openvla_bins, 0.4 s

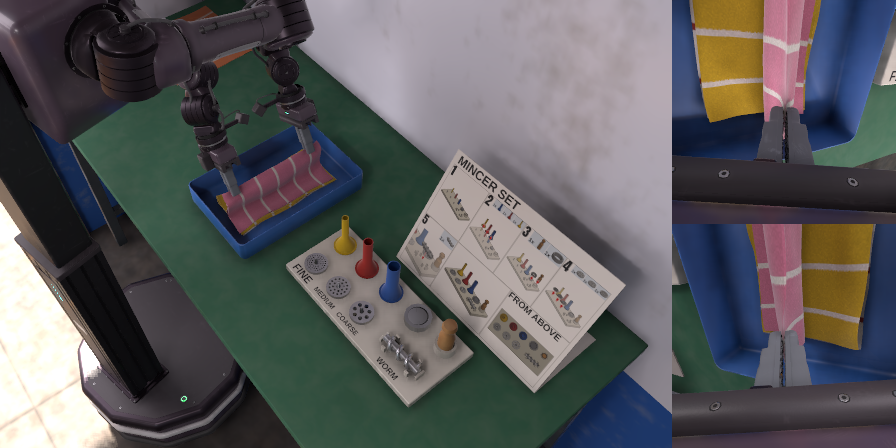R -68 -188 1615, 27 81 52, -55 -32 78, 2. L -239 -81 1537, 27 81 52, 54 32 -78, 2. Base. Camera 1267, -1 -60 -80

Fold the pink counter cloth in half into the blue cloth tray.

117 127 150 128 128 128 1 118 127 150 128 128 128 0 128 128 128
